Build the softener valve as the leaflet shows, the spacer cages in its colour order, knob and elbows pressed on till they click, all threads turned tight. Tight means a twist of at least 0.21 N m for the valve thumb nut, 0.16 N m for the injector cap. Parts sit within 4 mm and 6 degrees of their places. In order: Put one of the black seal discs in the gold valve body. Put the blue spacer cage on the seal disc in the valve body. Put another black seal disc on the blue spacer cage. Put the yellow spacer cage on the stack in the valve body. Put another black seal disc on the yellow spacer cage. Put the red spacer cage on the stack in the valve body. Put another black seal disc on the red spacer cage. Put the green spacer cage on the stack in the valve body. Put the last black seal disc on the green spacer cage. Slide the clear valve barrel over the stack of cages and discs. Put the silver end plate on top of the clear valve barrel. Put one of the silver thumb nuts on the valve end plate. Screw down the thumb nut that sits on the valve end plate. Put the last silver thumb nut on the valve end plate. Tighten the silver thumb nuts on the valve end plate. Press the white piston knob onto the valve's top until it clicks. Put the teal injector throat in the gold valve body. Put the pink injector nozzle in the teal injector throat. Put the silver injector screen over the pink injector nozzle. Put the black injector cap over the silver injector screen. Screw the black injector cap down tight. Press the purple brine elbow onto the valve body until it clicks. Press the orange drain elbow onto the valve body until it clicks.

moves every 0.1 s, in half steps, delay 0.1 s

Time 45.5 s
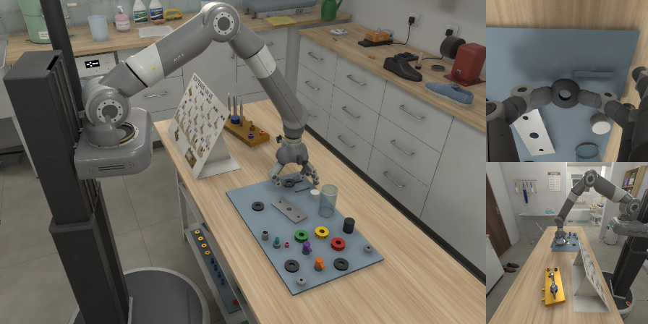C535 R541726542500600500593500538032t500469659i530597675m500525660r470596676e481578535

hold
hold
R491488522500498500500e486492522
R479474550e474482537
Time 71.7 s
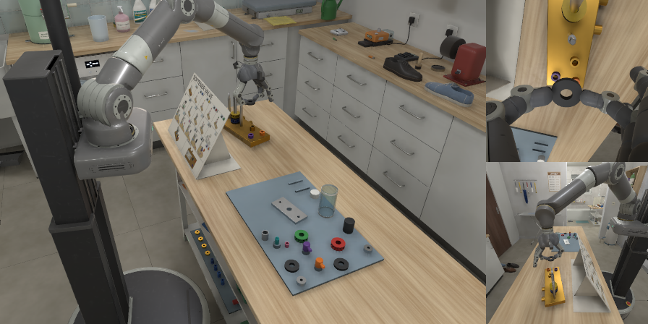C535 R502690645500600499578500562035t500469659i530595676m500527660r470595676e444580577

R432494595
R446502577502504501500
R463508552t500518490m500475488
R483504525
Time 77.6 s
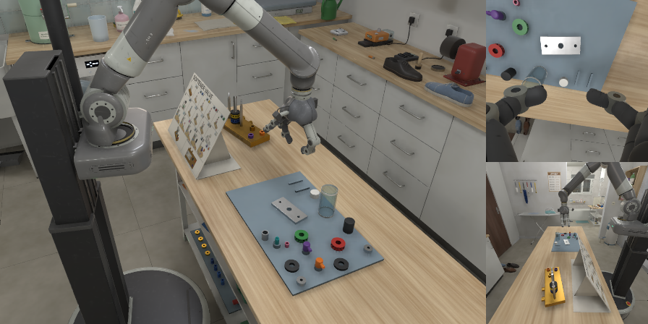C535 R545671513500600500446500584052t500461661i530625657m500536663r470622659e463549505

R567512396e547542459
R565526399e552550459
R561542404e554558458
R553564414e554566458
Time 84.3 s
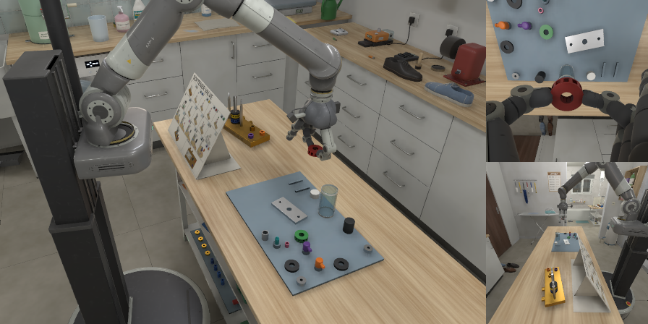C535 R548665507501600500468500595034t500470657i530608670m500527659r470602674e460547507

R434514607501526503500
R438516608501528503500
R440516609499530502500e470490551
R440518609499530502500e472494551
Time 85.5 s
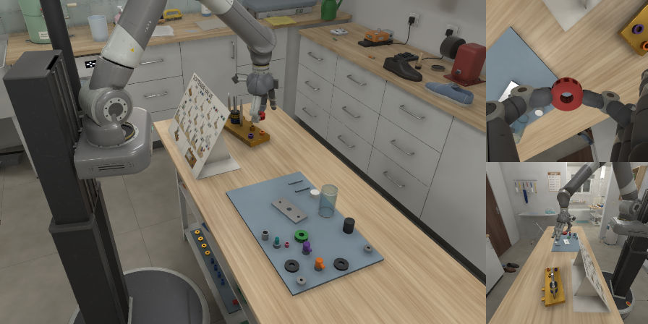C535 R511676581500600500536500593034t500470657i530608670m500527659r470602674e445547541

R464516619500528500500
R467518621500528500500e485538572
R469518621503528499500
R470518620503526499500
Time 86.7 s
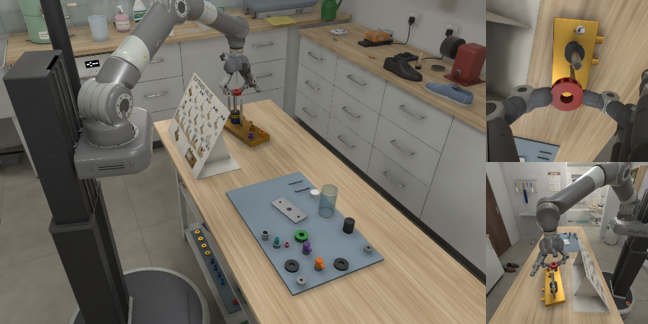C535 R490689658500600499579501561034t500470657i530608670m500527659r470602674e439586583

R497506518
R502500501502500501500
hold
hold
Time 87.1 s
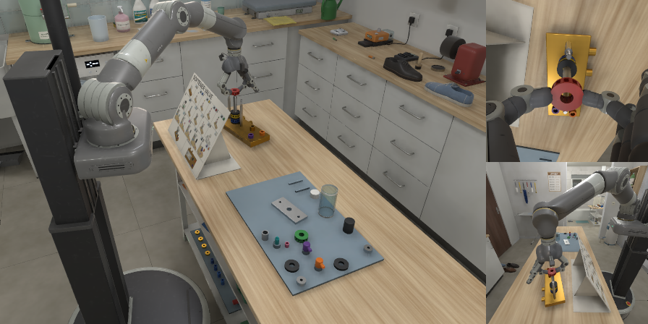C535 R489691662500600500580501560034t500470657i530608670m500527659r470602674e439589584

R500510500
R501520498
R501528498
R502532501
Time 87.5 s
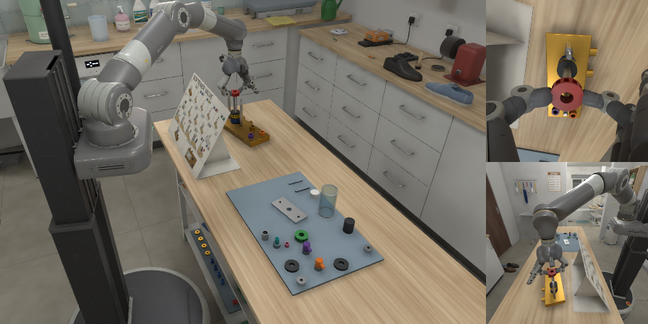C535 R490694662499600500580500560034t500470657i530608670m500527659r470602674e440590584

R500548500
R500562500
R500562500501500498500
R501554498
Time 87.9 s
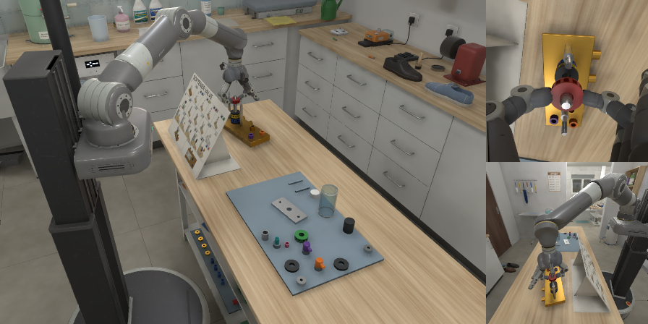C535 R490705662499600500580501560034t500470657i530608670m500527659r470602674e441597586

R499540497
R500528500
R500514500
hold
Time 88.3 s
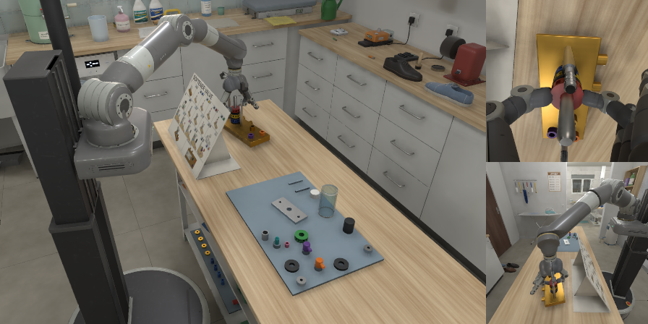C535 R489713662500600500580500560034t500470657i530608670m500527659r470602674e442601587

hold
hold
hold
R501500498
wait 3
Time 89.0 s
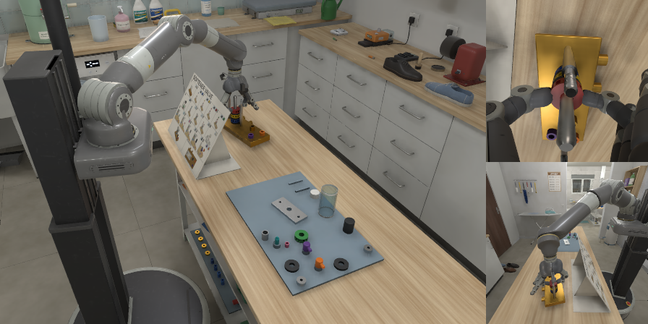C535 R490713662500600500580500560034t500470657i530608670m500527659r470602674e442601587

R501498498t500507498m500488496r500503498
Rt500500501m500499500r500501500
Rt500498500m500501500
Rt500497499m500502499
R500500500t500496500m500503500
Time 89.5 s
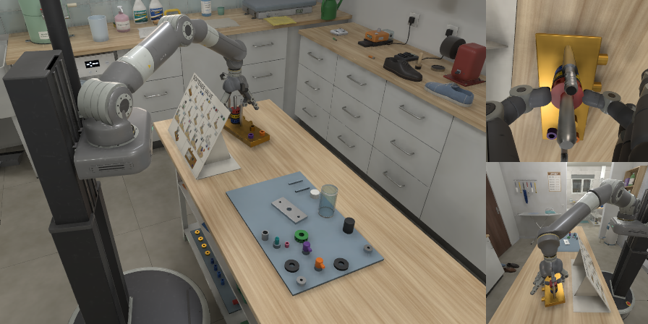C535 R490713662500600500580500560039t500467657i530608670m500530660r470602674e442600587

R500494500t500494503i500505497m500507503r500507496
R499472497t500494504i500509494r500513491
R501446492t500496502i500507495r500511492
R507422477500498500500t500498501i500506495r500510493e490438483
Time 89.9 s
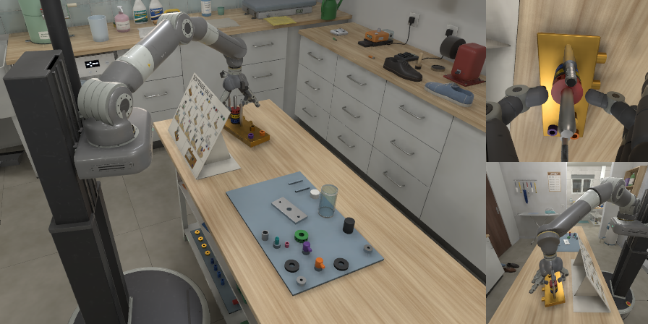C535 R490705661500600500580500560051t500462660i530615665m500536663r470613667e441596586

R516408457i500508493r500511491e492422473
R526414433499496502500i500508493r500510492e498412458
R535432411499494502500r500507494
R541454396497492501500i500509492
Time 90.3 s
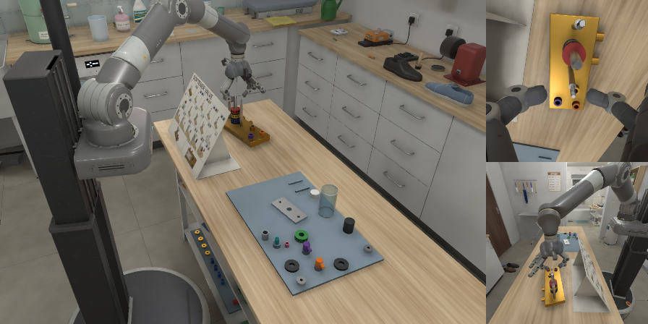C535 R495689648500600501578499563052t500461661i530620662m500536663r470624658e440577577

R541470389497492501500i500505496r500501499
R541482385497492501500i500505496
R542488383497492501500i500502498r500502498
R543496386498492499500
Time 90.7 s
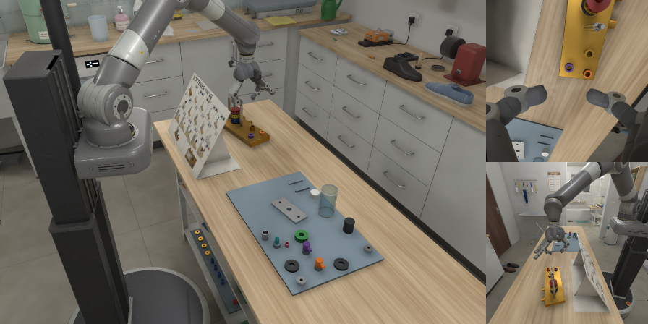C535 R505685623500600500574500568052t500461661i530624657m500536663r470623659e444563564

R543502386500492500500i500501499
R543506386499492502500r500503497
R544506384497492501500i500503497
R543508386498492499500
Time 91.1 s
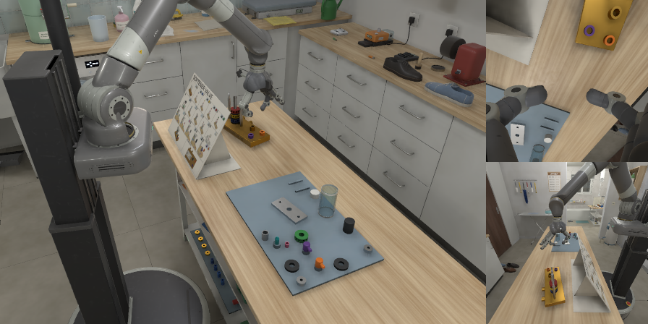C535 R516686594500600501568500573052t500461661i530623659m500536663r470623659e450556552

R542508388498490499500
R543506386500490500500i500503497e525490456
R543508386499490502500
R542508388498490499500
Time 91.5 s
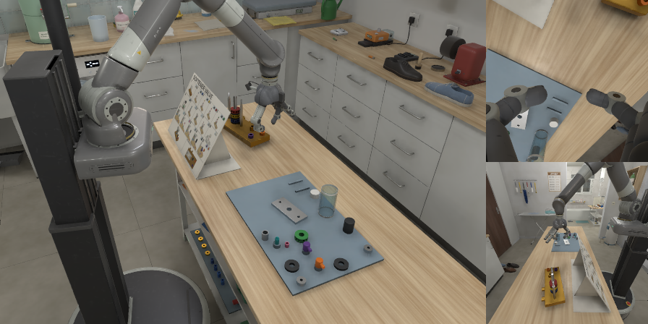C535 R524687572500600501563500578052t500461661i530622659m500536663r470623659e456554541

R543506386498490499500
R543506386500490500500
R543508386500490500500
R543508386498490499500
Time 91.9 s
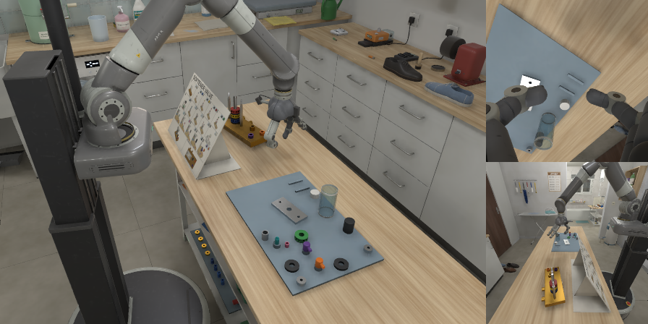C535 R534689547500600501556500583052t500461661i530622659m500536663r470623659e463553529

R543508386498490499500
R543508386500490500500
R543506386500490500500
R543506386500490500500
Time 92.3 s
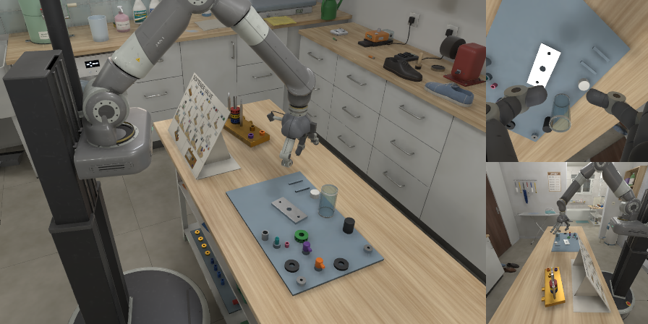C535 R543691522500600500549500587052t500461661i530622659m500536663r470623659e470556517

R543508386500492500500
R543510386498492499500e529526451
R542510388498492499500e529528451
R542512388501492498500e529534445
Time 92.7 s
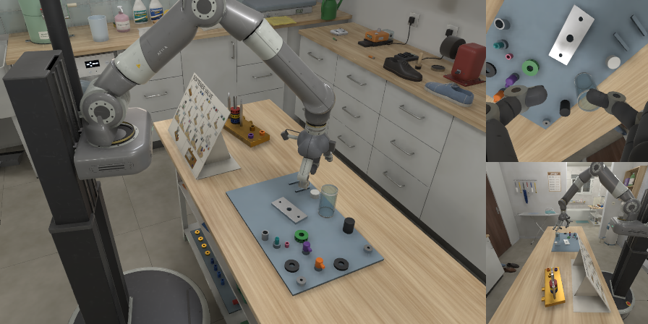C535 R553693497499600500543500590052t500461661i530622659m500536663r470623659e477562505

R541518385501492498500e531540441
R540524387498492499500
R541530389498492499500
R541542396501492498500
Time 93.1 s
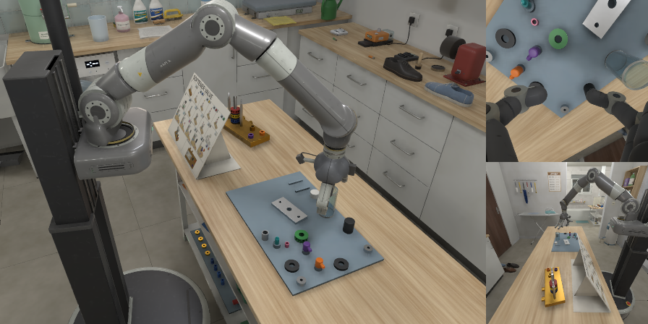C535 R564699469499600500536500593052t500461661i530622659m500536663r470623659e484573491

R537556401501494498500
R531574413499496497500
R526586433499496497500
R517584459499496497500
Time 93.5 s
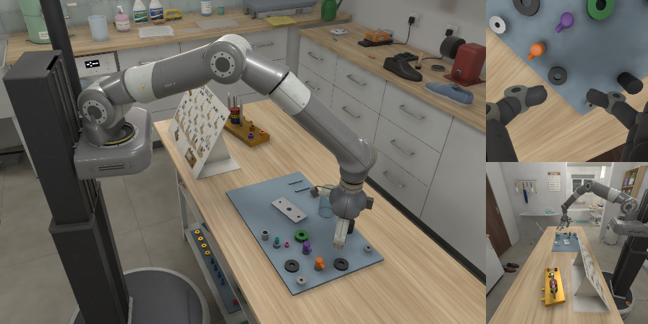C535 R570713453499600501533499594052t500461661i530622659m500536663r470622659e491592479

R508570480
R503540497
R501512503
hold
